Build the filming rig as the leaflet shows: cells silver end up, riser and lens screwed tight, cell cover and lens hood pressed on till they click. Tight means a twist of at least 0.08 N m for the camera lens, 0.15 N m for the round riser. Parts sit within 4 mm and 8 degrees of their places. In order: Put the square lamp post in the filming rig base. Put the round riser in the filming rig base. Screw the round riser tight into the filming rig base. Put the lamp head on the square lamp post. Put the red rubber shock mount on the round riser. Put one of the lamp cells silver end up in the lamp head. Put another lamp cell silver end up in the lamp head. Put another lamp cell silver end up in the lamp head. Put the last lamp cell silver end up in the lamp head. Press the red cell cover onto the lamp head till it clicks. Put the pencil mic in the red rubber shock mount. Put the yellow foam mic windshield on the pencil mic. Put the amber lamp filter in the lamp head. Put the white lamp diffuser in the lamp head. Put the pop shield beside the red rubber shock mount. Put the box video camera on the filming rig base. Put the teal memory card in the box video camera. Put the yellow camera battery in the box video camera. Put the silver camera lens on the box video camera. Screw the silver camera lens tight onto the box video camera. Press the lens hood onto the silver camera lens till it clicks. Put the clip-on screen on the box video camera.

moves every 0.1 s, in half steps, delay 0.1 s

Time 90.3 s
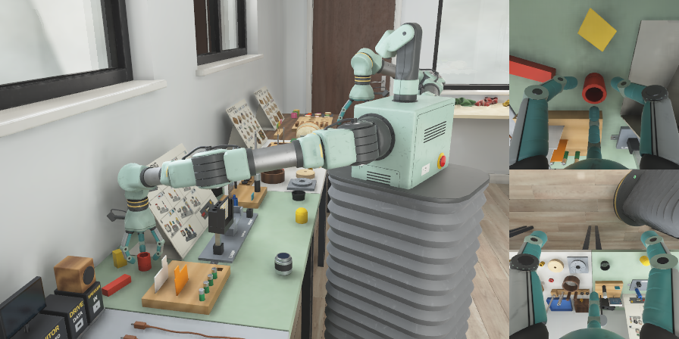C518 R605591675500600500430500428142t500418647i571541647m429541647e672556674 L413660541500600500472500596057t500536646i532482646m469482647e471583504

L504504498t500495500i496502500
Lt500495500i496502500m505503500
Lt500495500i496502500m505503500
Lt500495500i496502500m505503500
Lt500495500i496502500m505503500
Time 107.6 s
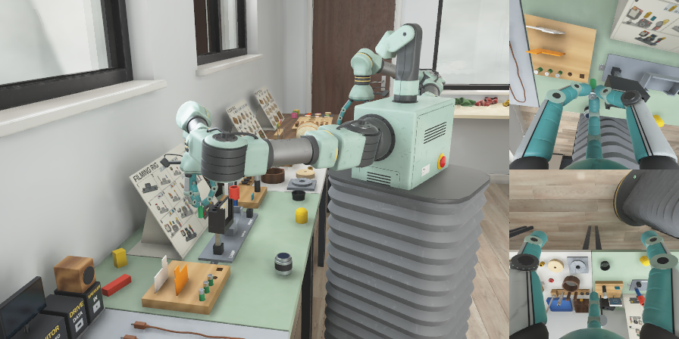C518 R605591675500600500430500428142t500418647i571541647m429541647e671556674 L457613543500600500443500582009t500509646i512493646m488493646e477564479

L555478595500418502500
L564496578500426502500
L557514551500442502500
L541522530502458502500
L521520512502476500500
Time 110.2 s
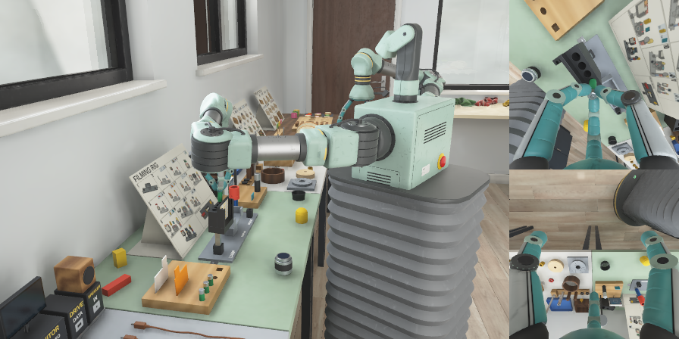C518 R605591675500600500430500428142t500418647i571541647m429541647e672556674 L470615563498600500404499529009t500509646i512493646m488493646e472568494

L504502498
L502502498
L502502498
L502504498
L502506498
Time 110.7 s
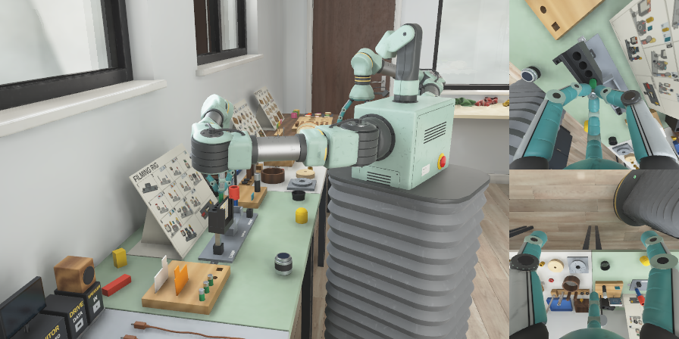C518 R605591675500600500430500428142t500418647i571541647m429541647e672556674 L470616563498600499404499529009t500509646i512493646m488493646e472569494

L500506498
hold
L500500498
L502500498
hold
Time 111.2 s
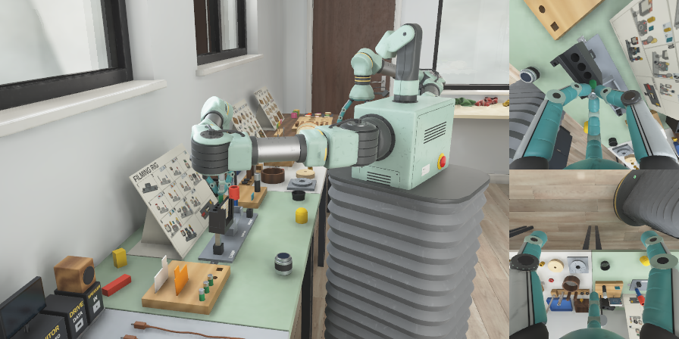C518 R605591675500600500430500428142t500418647i571541647m429541647e672556674 L470618563499600499404499529009t500509646i512493646m488493646e472569494

hold
hold
L504502498500500504500
L504506498503500506500
L506508497503500506500
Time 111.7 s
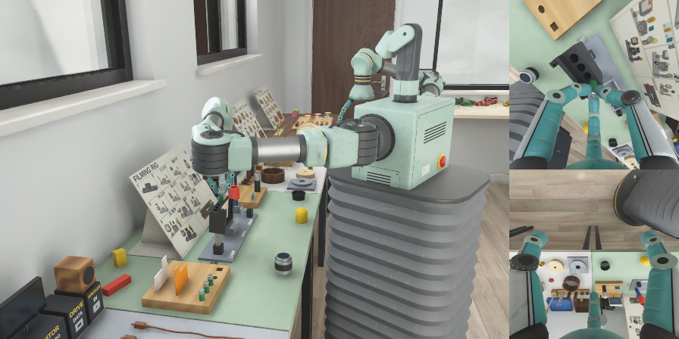C518 R605591675500600500430500428142t500418647i571541647m429541647e672556674 L470618563497600500404497529009t500509646i512493646m488493646e472570493

L504510498503500506500t500493496i484505491
L504508498
L502508498t500495497i488504494m512504494
Lt500498499i496502498m504502498
Lt500501500i501500500m499500500
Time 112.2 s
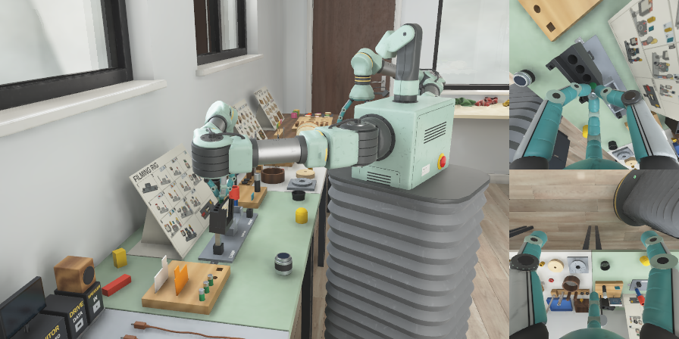C518 R605591675500600500430500428142t500418647i571541647m429541647e672556674 L471621563494600501405494529010t500510646i512493646m488493646e472571493

Lt500502500i502499500m498499500
Lt500503500i502499500m498498500
Lt500504500i503498500m497498500
Lt500508500i505497500m495497500
Li503498500m497499500
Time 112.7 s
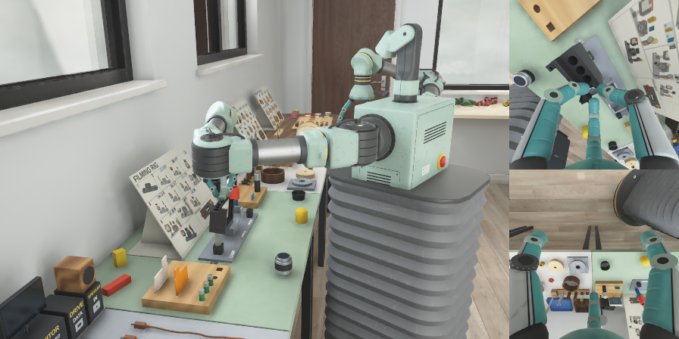C518 R605591675500600500430500428142t500418647i571541647m429541647e672556674 L471621563494600501405494529020t500516646i516491647m484490646e472571493

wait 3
Lt500501501
hold
hold
L502488498
L502476496
L502466482500492500500
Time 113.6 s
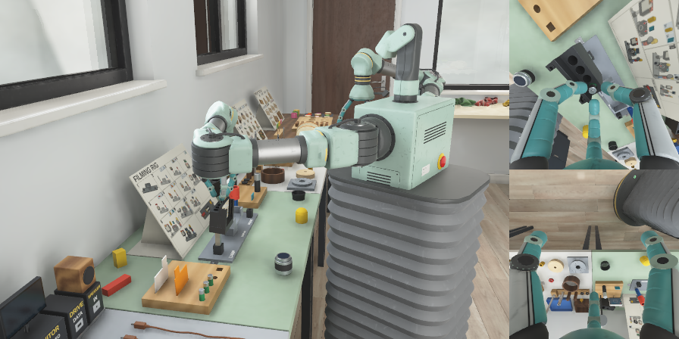C518 R605591675500600500430500428142t500418647i571541647m429541647e672556674 L471620563494600501405494529025t500521647i518490647m482490646e472570493

L498462462502482498500
L495466430502474496500
L489474403502468496500
L487492379500466496500
L485508367500464498500t500501500i501500500m499499500
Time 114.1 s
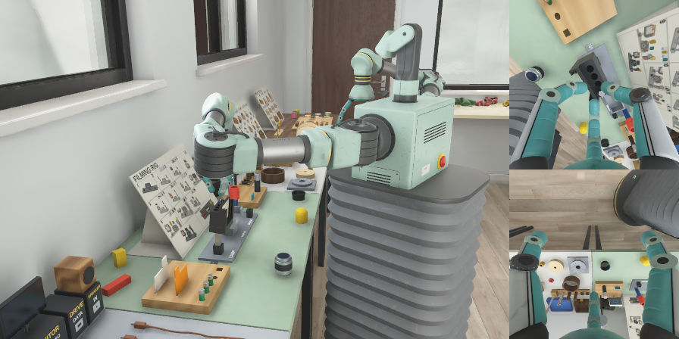C518 R605591675500600500430500428142t500418647i571541647m429541647e672556674 L470613549496600501401496512025t500521647i518490647m482490646e478568477

L485528367500466498500
L486544371500468498500
L487564383500470496500
L488582395500474496500
L490598413500478498500
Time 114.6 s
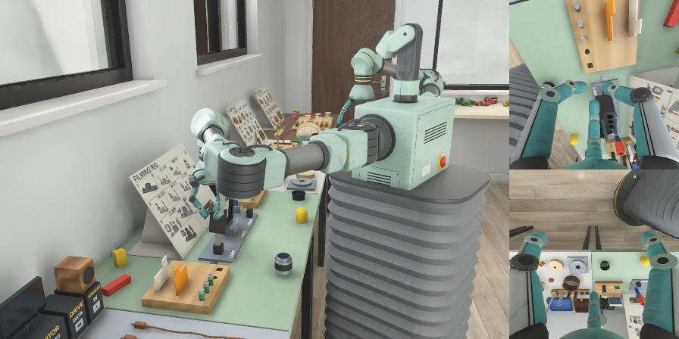C518 R605591675500600500430500428142t500418647i571541647m429541647e671556674 L466623519498600501401499485027t500522647i518490647m481489646e494571452

L491604430500482500500
L495598452500486500500
L499584470500490500500
L500560484
L501538492500498500500
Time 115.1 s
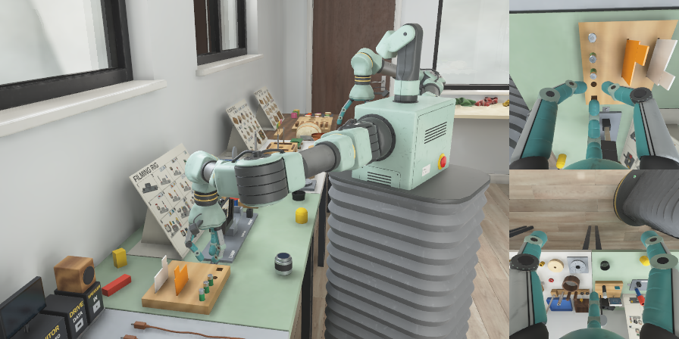C518 R605591675500600500430500428142t500418647i571541647m429541647e671556674 L465646506500600500404500473027t500522647i518490647m481489646e499571446

L502516496
hold
L502498500
hold
hold
hold
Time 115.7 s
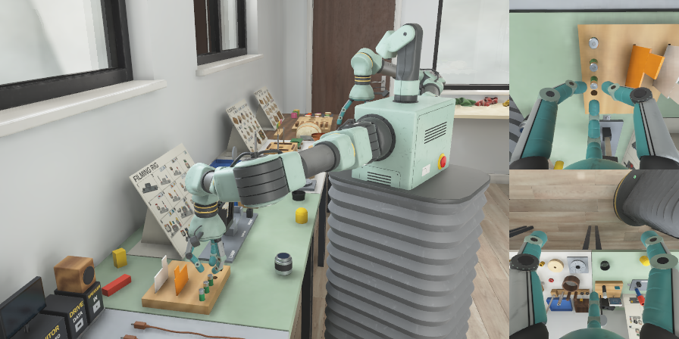C518 R605591675500600500430500428142t500418647i571541647m429541647e671556674 L465650506500600500404500473027t500522647i518490647m481489646e499571447

hold
hold
L502496502
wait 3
L502504500
L502512500
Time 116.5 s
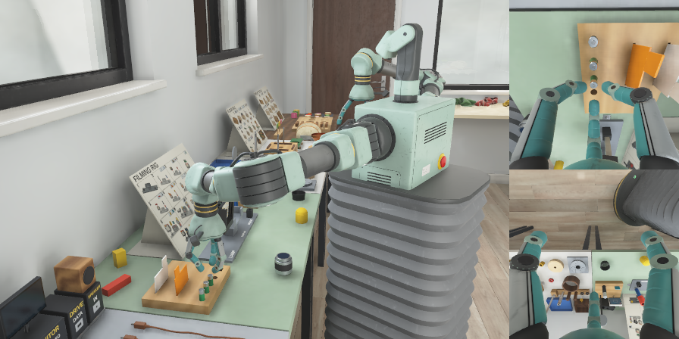C518 R605591675500600500430500428142t500418647i571541647m429541647e671556674 L465650506500600500404500473027t500522647i518490647m481489646e498571447

L502522500
L502528500
L502526500
L502518500t500495500i496502500m503502500
L502510498t500494500m504502500
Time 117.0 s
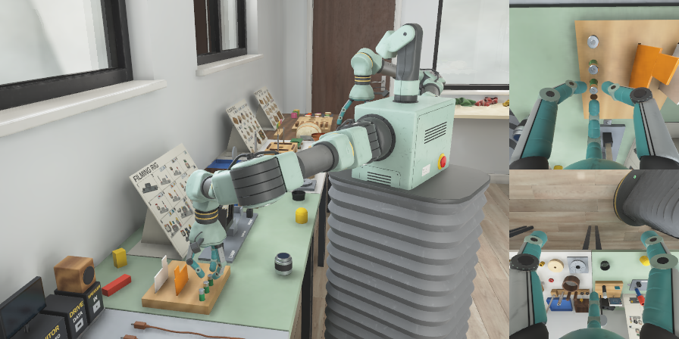C518 R605591675500600500430500428142t500418647i571541647m429541647e671556674 L465655506500600500404500473027t500521647i518490647m481489646e497572448

Lt500494500i496502500m504502500
Lt500494500i495503500m504502500
Lt500494500m504502500
Lt500494500i495503500m504502500
Lt500498500i499500500m504503500
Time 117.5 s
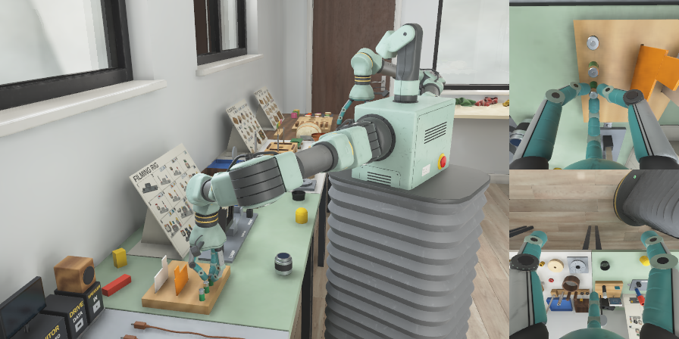C518 R605591675500600500430500428142t500418647i571541647m429541647e671556674 L465657506500600500404500473012t500512647i512493647m487492647e497572448

Lt500496498i495503498m504503498
Lt500492495i490506494m509505494
L502490500t500490494i487508492m512507493
L502480500t500492496i489506494m509505495
L502468500i490506494
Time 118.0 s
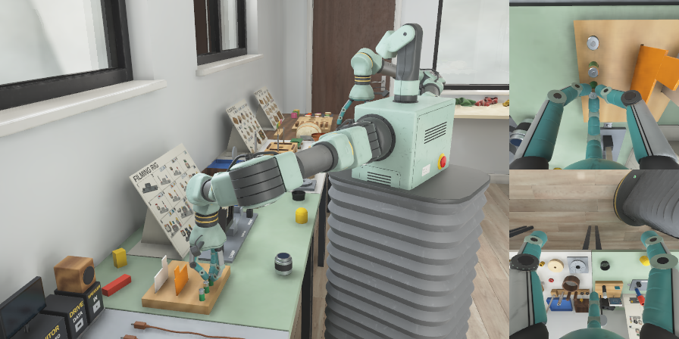C518 R605591675500600500430500428142t500418647i571541647m429541647e671556674 L465656506500600500404500473009t500510646i511494647m488493646e497572448

L502462500
L502464500m509506495
L502470500
L502482500t500492496i489506494m510506495
Lm510506494
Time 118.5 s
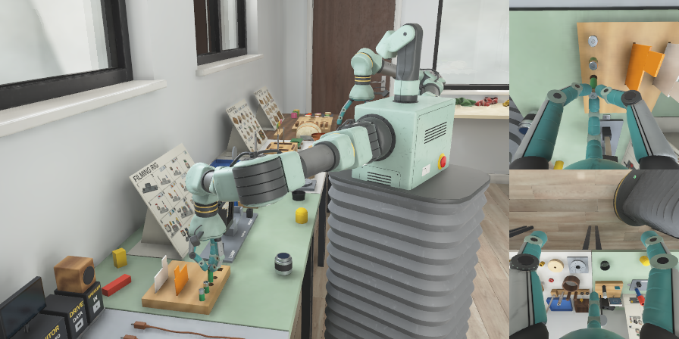C518 R605591675500600500430500428142t500418647i571541647m429541647e671556674 L465649506500600500404500473009t500511647i511494647m488493646e498571447

Lt500491495m511506494
Li488506493
hold
L502492500
L502482502
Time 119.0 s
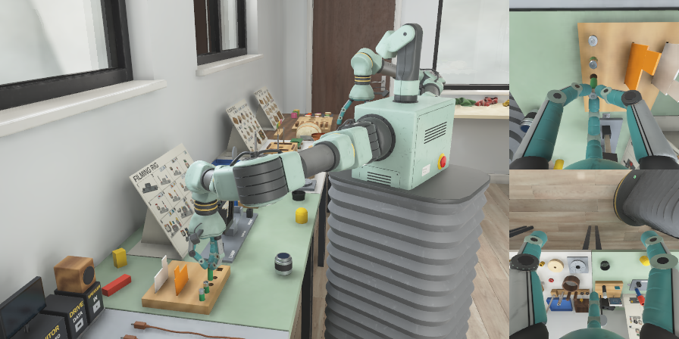C518 R605591675500600500430500428142t500418647i571541647m429541647e671556674 L465648506500600500404500473009t500510646i511493646m488493646e498571447

L503462508500504500500
L505442516500506500500
L507418527500510500500
L506398542500514502500
L507388558500518502500
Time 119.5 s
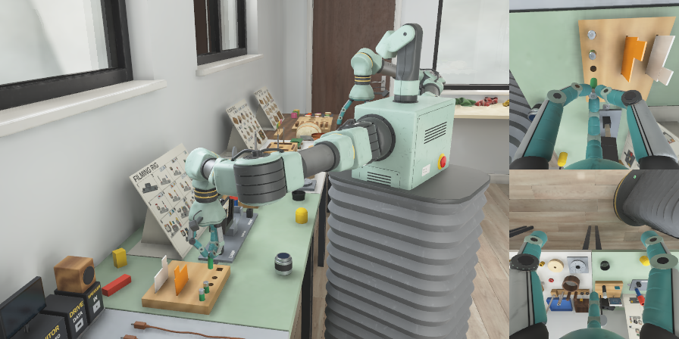C518 R605591675500600500430500428142t500418647i571541647m429541647e671556674 L465636510500600500403500477009t500510646i511493646m488493646e497570448

L511388573500522502500t500491495i487508492m512507493
Re496500500 L512396587500524502500t500490495i486508492m513507492e439494576
L516408601500526502500
L515426613500530502500
L518448623500532502500
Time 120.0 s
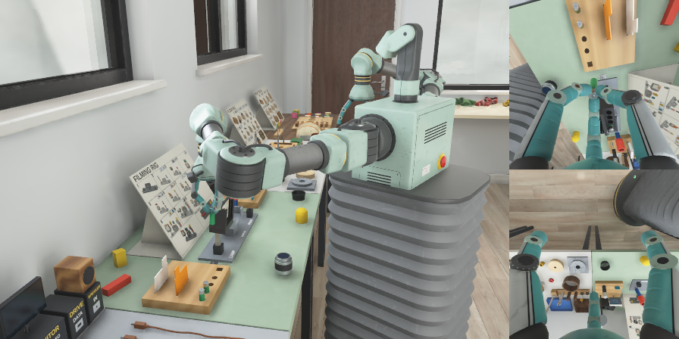C518 R605591675500600500430500428142t500418647i571541647m429541647e671556674 L467612530498600501400498496009t500510646i511494646m488493646e484568465

L518472623500532504500
L517494615500530504500
L513514591502526504500
L510528559502520502500
L505528528502512502500
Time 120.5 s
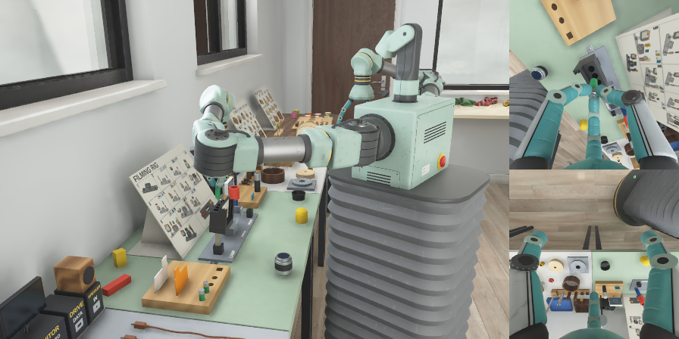C518 R605591675500600500430500428142t500418647i571541647m429541647e672556674 L470609556495600502402495520009t500510646i511494646m488493646e474568487

L503518508
L500510500
L500504498
L500504498
L502502500
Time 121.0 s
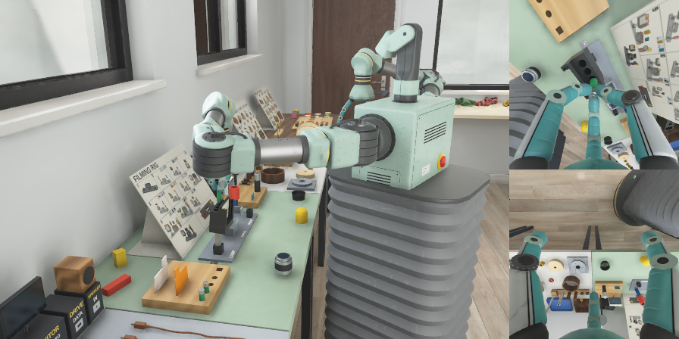C518 R605591675500600500430500428142t500418647i571541647m429541647e672556674 L470613559495600503403494524009t500510646i511494646m488493646e473569488

L502502500
L502500498
hold
hold
L502498498
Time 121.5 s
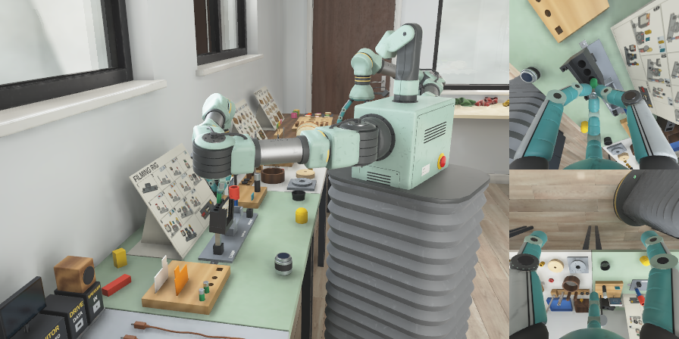C518 R605591675500600500430500428142t500418647i571541647m429541647e672556674 L470614559495600503403494524009t500510646i511494646m488493646e474570488

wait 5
L502498498
hold
hold
L504500496
hold
L506500495
L506500495
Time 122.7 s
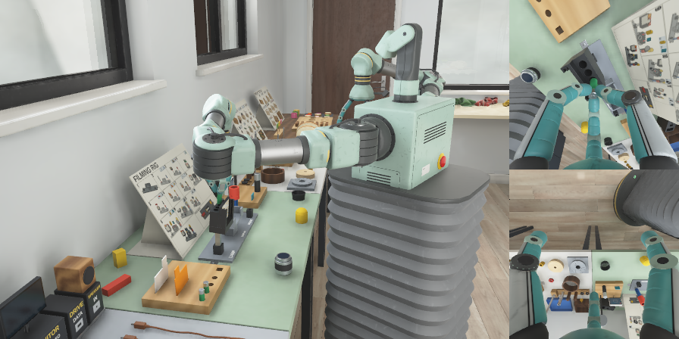C518 R605591675500600500430500428142t500418647i571541647m429541647e672556674 L470615558495600503403494524009t500510646i511494646m488493646e474570488

L504502496
L502502498
L502502498
L502502498
L502504498
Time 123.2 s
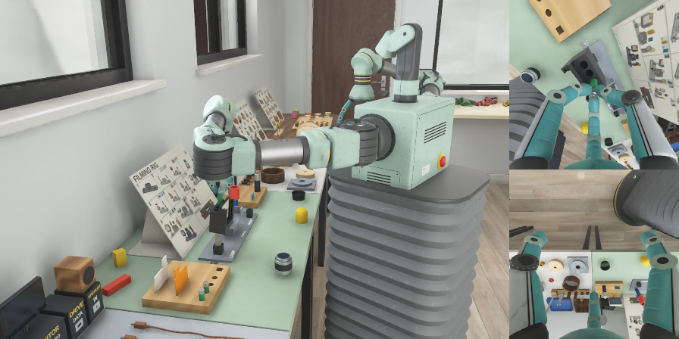C518 R605591675500600500430500428142t500418647i571541647m429541647e672556674 L470616558495600503403494524009t500510646i511494646m488493646e474570487

L502504498
L502504498
L500504500i485508491m513506493
hold
hold
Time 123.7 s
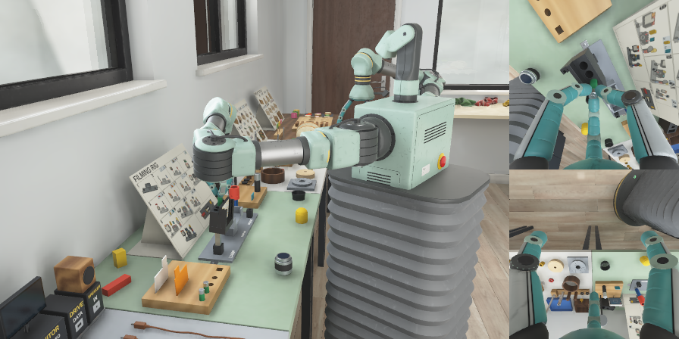C518 R605591675500600500430500428142t500418647i571541647m429541647e672556674 L470617558495600503403494524009t500510646i511494646m488493646e474571487

L502498498
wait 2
L502506498
L502512500498500502500
L500514500
L500510500t500493497i488506494m510505495
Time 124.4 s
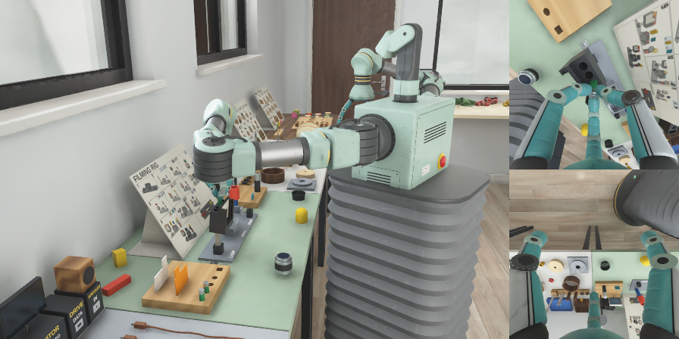C518 R605591675500600500430500428142t500418647i571541647m429541647e672556674 L470619558494600502403494524009t500510646i511494646m488493646e474572488

L500506498t500498499i496502498m503502498
Lt500501500i501500500m499500500
Lt500502500i502499500m498499500
Lt500503500i503498500m498498500
Lt500504500i503498500m497498500
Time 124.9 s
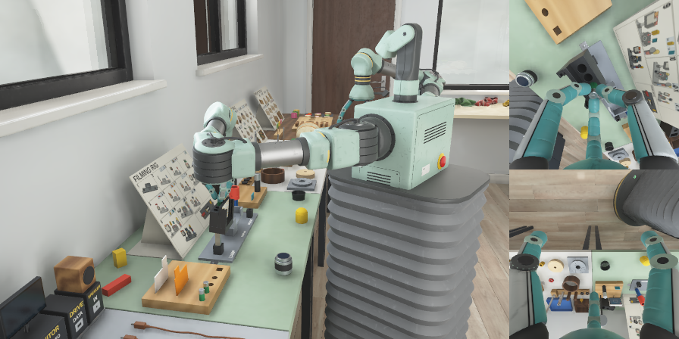C518 R605591675500600500430500428142t500418647i571541647m429541647e672556674 L470620558494600502403494524013t500513647i513493647m486492646e474572488

Lt500507500i504497500m495497500
Lm497499500
hold
hold
Lt500501500
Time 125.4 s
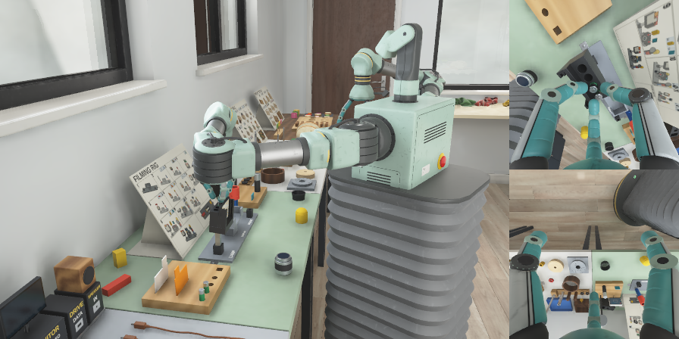C518 R605591675500600500430500428142t500418647i571541647m429541647e672556674 L470620558494600502403494524025t500520647i517490647m482490646e474572488

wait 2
L504488498
L504478496
L502468482500494500500
L499468464500486498500
L492474432500478496500
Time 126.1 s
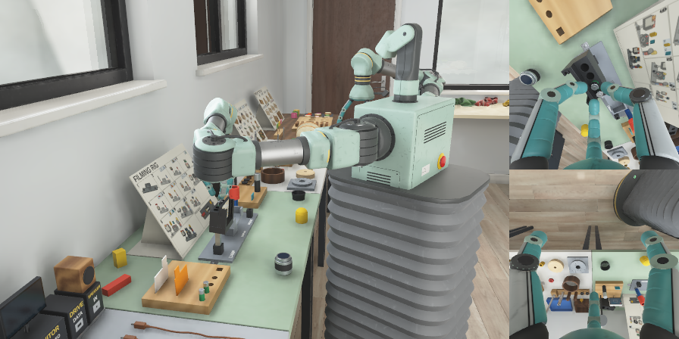C518 R605591675500600500430500428142t500418647i571541647m429541647e672556674 L470616556494600501402494520025t500521647i517490647m482490646e474570485

L487488405500472496500
L485502379502470496500
L483516367502470498500t500501500i501500500
L481532365500470498500
L482544369500472498500m499499501
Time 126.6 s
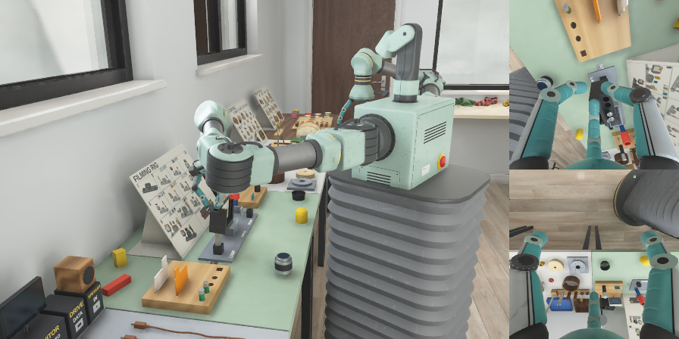C518 R605591675500600500430500428142t500418647i571541647m429541647e672556674 L467618529497600501400497497026t500521647i518490647m482490646e486571461

L484560377498474496500
L485572385498476496500m499499500
L486586399500478498500
L488594415500480498500e542500458
L494592438500486500500e524506478
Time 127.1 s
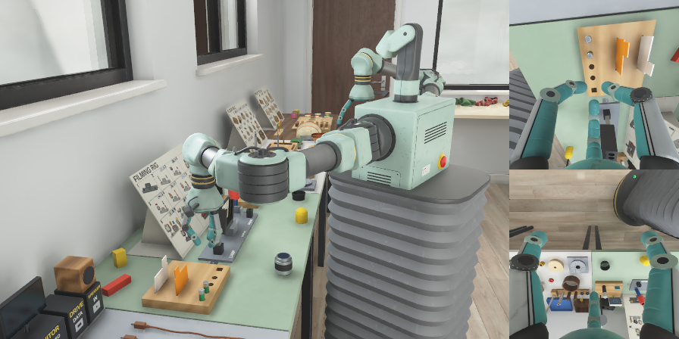C518 R605591675500600500430500428142t500418647i571541647m429541647e671556674 L463636503499600501403500477027t500521647i518490647m481489646e502569444

L496582460500490500500
L498558478500494500500
L501538488
hold
hold
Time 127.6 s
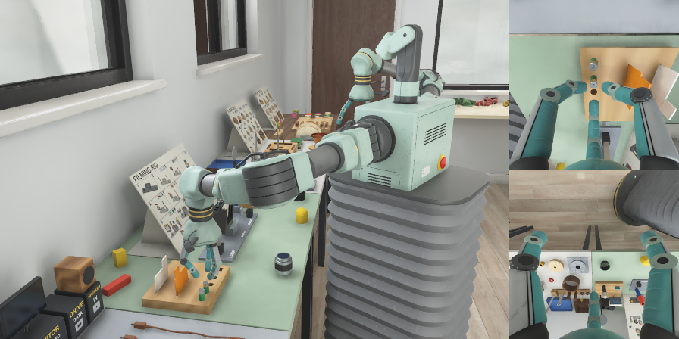C518 R605591675500600500430500428142t500418647i571541647m429541647e671556674 L463650497500600500404500473027t500521647i518490647m481489646e503570443

L502498500
hold
L502498500
hold
hold
L502496502
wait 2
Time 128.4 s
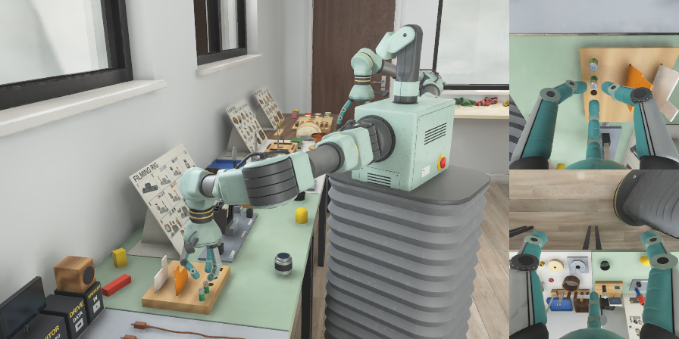C518 R605591675500600500430500428142t500418647i571541647m429541647e671556674 L463650497500600500404500473027t500521647i518490647m481489646e503570443

hold
L502504500
L502510502
L504522502
L504528500
L504528498
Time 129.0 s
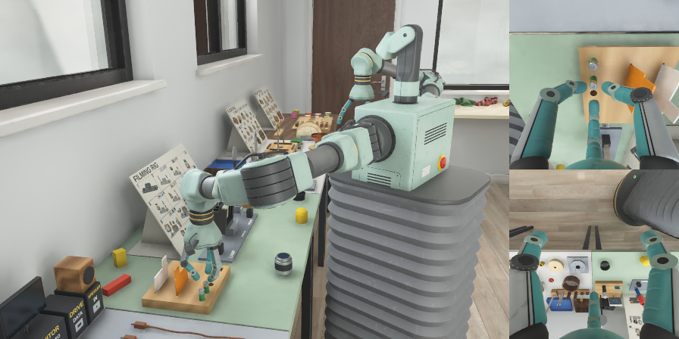C518 R605591675500600500430500428142t500418647i571541647m429541647e671556674 L463653498500600500404500473027t500521647i518490647m481489646e502571444

L502518500t500496500i496502500m503502500
L502510500t500495500i495503500m504503500
Lt500495500i495503500
Lt500495500i495503500m504502500
Lt500495500i495503500m504502500
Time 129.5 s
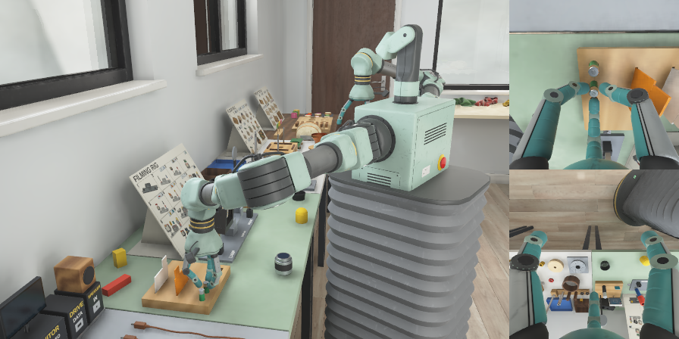C518 R605591675500600500430500428142t500418647i571541647m429541647e671556674 L463657498500600500404500473017t500516647i514492647m485491647e501571444

Lt500495500i495503500m504502500
Lm504503500
Lt500497498i495502497m503502498
Lt500493496i490505494m508505495
L502490500t500489494i486508491m513507492
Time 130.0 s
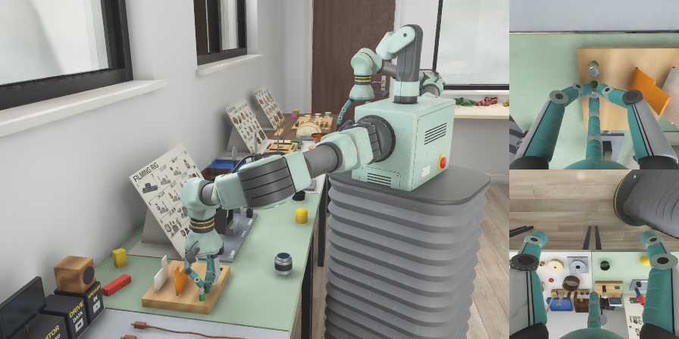C518 R605591675500600500430500428142t500418647i571541647m429541647e671556674 L463656498500600500404500473011t500513647i511494647m487493647e501571444

L502480500t500492496i490506494m510505495
L502468500
L502462500
L502464500
L502470498
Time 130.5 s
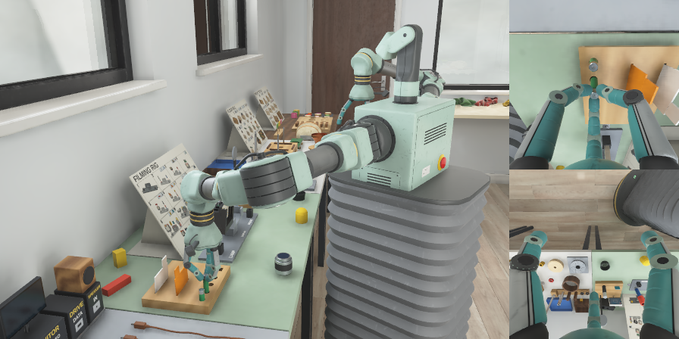C518 R605591675500600500430500428142t500418647i571541647m429541647e671556674 L463650498500600500404500473009t500512646i510494647m488493646e502570443

L502482498
hold
L502496500
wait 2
L502488502
L503474506500502500500
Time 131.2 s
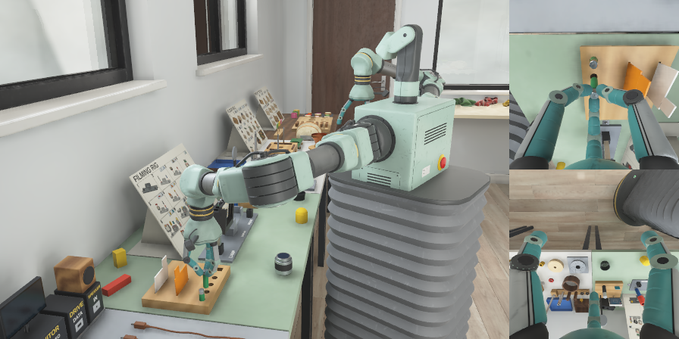C518 R605591675500600500430500428142t500418647i571541647m429541647e671556674 L463648498500600500404500473009t500512646i510494647m488493646e503570443

L503450514500506500500
L506428524500508500500
L508404539500512502500
L509390553500516502500i490507494m510506494
L511386571502522502500t500491496i489508493m512507494
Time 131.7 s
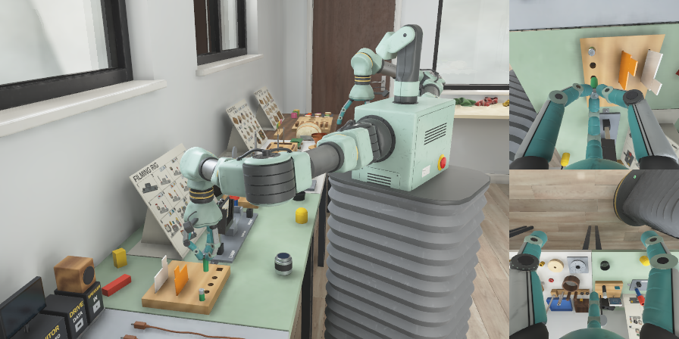C518 R605591675500600500430500428142t500418647i571541647m429541647e671556674 L463633503499600500402499479009t500512646i510494647m488493646e501569445

L514390585502524502500t500490495i487509492m513507493
L518404603502526502500m513507492e431504579
Re500496500 L519420615502528502500e425496596
L520440625502530502500t500489495e424492610
L518460629502530504500t500492496i490506494m508505495e431490617
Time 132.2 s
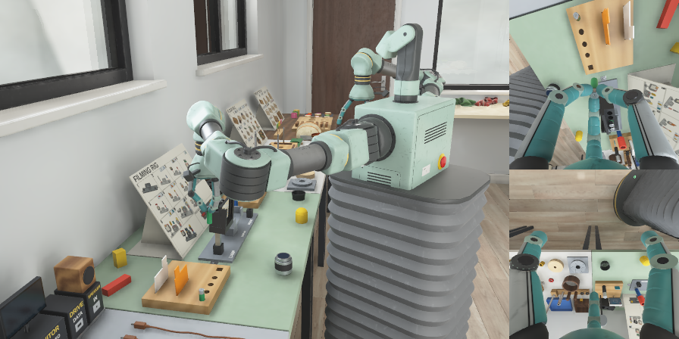C518 R605591675500600500430500428142t500418647i571541647m429541647e671556674 L466611526498600503400498500009t500512646i510495647m489493646e485569462

L520484623502530504500
L516502609502528504500
L513522579502522502500
L509530549504516502500
L504524522504510502500
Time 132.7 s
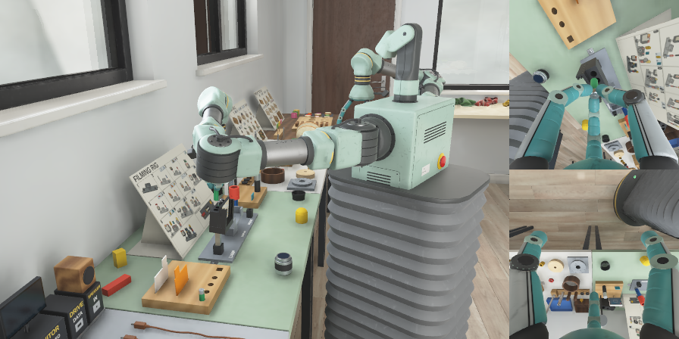C518 R605591675500600500430500428142t500418647i571541647m429541647e672556674 L469610552496600504402495521009t500512646i510494647m488493646e476570482

L503514506502504502500
L502506498
L502506498
hold
L500502500
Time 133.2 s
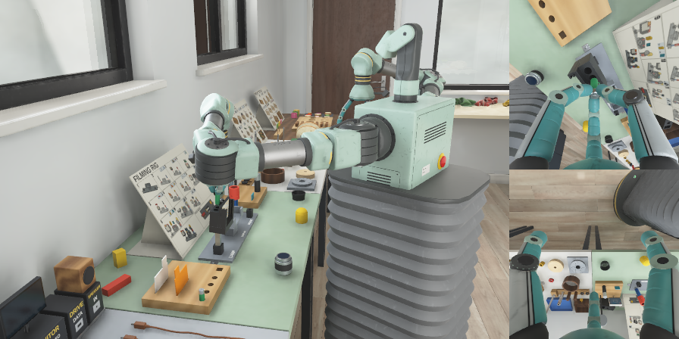C518 R605591675500600500430500428142t500418647i571541647m429541647e672556674 L469614554495600505403494524009t500512646i510494647m488493646e475571482

hold
L502500498
hold
hold
L502498498
hold
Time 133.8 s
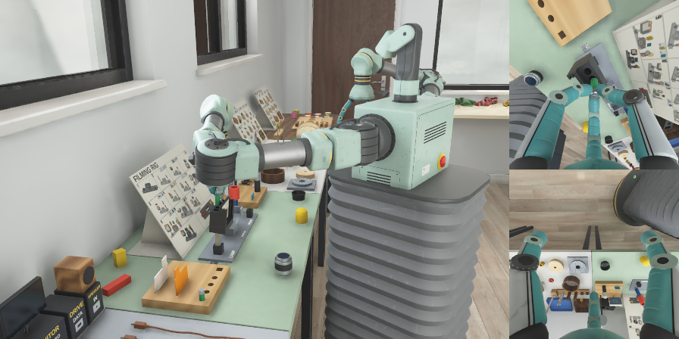C518 R605591675500600500430500428142t500418647i571541647m429541647e672556674 L469614554495600505403494524009t500512646i510494647m488493646e475572482

Li491506495m508506496
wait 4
L502498498
L502498496
hold
hold
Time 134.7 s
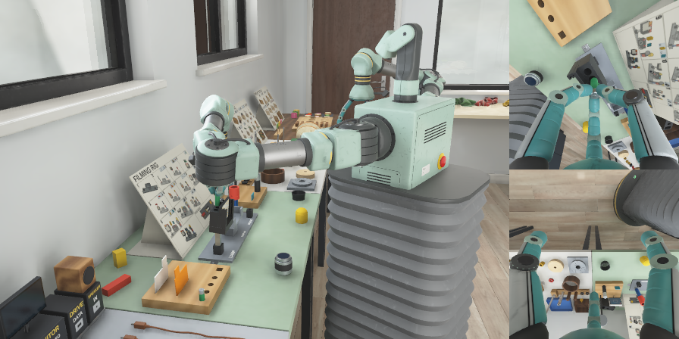C518 R605591675500600500430500428142t500418647i571541647m429541647e672556674 L469614554495600505403494524009t500512646i510494647m488493646e476572482

hold
L504500498
L506502495
L506504495
L504502498
L502502498
